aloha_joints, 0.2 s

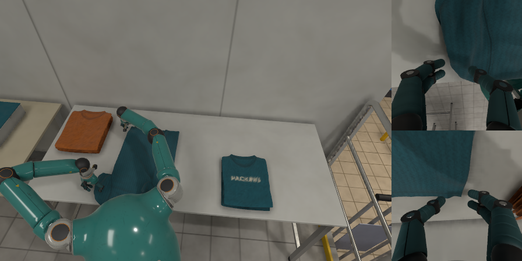R joints 115 39 -84 42 80 -73 -29, 767 -220 49, 34 -18 -92, 50 86 2, 42, tips 0 -30 145, 12 29 146, -12 29 146. L joints 135 61 -105 127 -80 65 -42, 392 100 44, -1 -1 -100, -64 -77 1, 44, tips 0 31 145, 12 -30 147, -12 -30 147. Torso joints 376. Base. Camera -461 -50 1332, 59 -32 -74, -44 -90 4
[2.349, 1.056, -1.830, 2.210, -1.389, 1.133, -0.727, 0.35, 0.000, 0.031, 0.145, 0.012, -0.030, 0.147, -0.012, -0.030, 0.147, 1.999, 0.685, -1.474, 0.725, 1.393, -1.266, -0.507, 0.33, 0.000, -0.030, 0.145, 0.012, 0.029, 0.146, -0.012, 0.029, 0.146, 0.376, 0.000, 0.000, 0.000]

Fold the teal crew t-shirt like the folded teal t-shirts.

[2.327, 1.045, -1.840, 2.210, -1.421, 1.118, -0.712, 0.35, 0.000, 0.030, 0.145, 0.012, -0.030, 0.147, -0.012, -0.030, 0.147, 1.983, 0.676, -1.471, 0.708, 1.388, -1.249, -0.514, 0.33, 0.000, -0.030, 0.145, 0.012, 0.029, 0.146, -0.012, 0.029, 0.146, 0.376, 0.000, 0.000, 0.000]
